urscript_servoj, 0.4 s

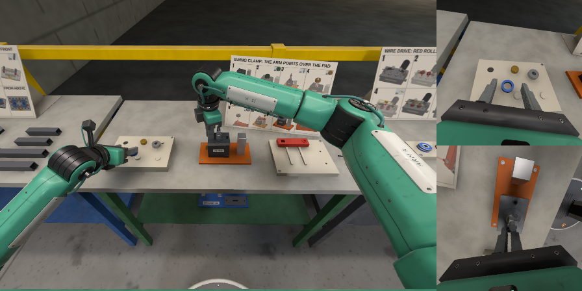R joints 84 11 -82 80 -97 96 138, 620 31 925, -1 0 -100, -94 -35 1, 8. L joints 9 51 -12 128 -148 65 30, 577 328 897, 79 -13 -60, -17 -99 0, 54. Torso joints 582. Base. Head 0 46. Camera 135 2 1374, 69 0 -72, 0 -100 0
servoj([1.4630, 0.1899, -1.4324, 1.3964, -1.6872, 1.6674, 2.4042]) # right
rq_move(236) # right
servoj([0.1554, 0.8917, -0.2086, 2.2339, -2.5835, 1.1294, 0.5273]) # left
rq_move(131) # left
set_torso([0.582])
set_base([0.000, 0.000, 0.0000])
set_head([-0.0001, 0.8016])

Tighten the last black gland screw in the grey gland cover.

servoj([1.4511, 0.1893, -1.4176, 1.3980, -1.7028, 1.6772, 2.8891]) # right
rq_move(255) # right
servoj([0.1562, 0.8914, -0.2090, 2.2341, -2.5839, 1.1303, 0.5275]) # left
set_base([0.000, 0.000, -0.0001])
